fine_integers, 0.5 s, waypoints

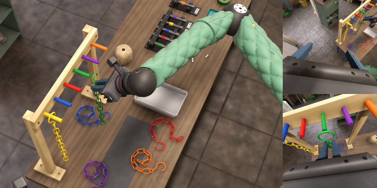R 817 -215 375, 79 -8 -61, -11 -99 -1, 13. L 796 267 621, 56 -47 -68, -80 -51 -31, 110. Camera 417 520 1665, 17 -50 -85, -95 -32 0
81717,-21460,37535,27832,-1631,13666,1338,79562,26699,62108,23498,-14967,11999,11000

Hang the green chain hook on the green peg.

85253,-21614,37183,27833,-1625,13670,138,79582,26679,62098,23494,-14975,12010,11000
